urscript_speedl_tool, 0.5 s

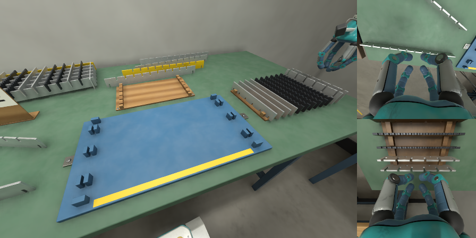R 524 177 448, -3 100 -2, 45 3 89, 19, tips 0 -17 123, 16 0 123, 0 16 123, -16 0 123. L -459 105 58, 0 100 1, 30 0 95, 27, tips 0 21 123, 20 0 123, 0 -20 123, -20 0 123. Base. Head -22 44. Camera 272, 0 69 72, 100 0 0

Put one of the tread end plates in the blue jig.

speedl(in_tool([0.013, -0.002, 0.082, 0.00, 0.00, 0.00]), a=5) # right
rq_move(215) # right
set_thumb([0.000, 0.000, 0.000]) # right
set_index([0.000, 0.000, 0.000]) # right
set_middle([0.000, 0.000, 0.000]) # right
set_ring([0.000, 0.000, 0.000]) # right
speedl(in_tool([0.000, 0.000, 0.000, 0.00, 0.00, 0.00]), a=5) # left
rq_move(200) # left
set_thumb([0.000, 0.000, 0.000]) # left
set_index([0.000, 0.000, 0.000]) # left
set_middle([0.000, 0.000, 0.000]) # left
set_ring([0.000, 0.000, 0.000]) # left
set_base([0.000, 0.000, 0.000])
set_head([0.00, 0.00])
